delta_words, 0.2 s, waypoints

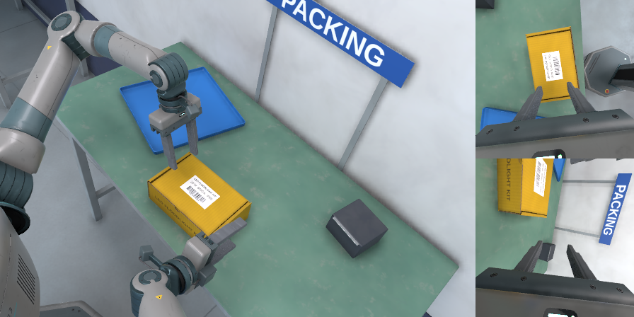R 91 833 459, 63 35 70, 23 -94 26, 64. L -45 853 695, 16 98 -14, -68 0 -73, 64. Base. Camera 1827, 9 77 63, 99 -12 0

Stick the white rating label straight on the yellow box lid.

R right 0 tipaway 0 L left 19 up 16 away 17 tipnear 2 tipright 2 B500500500
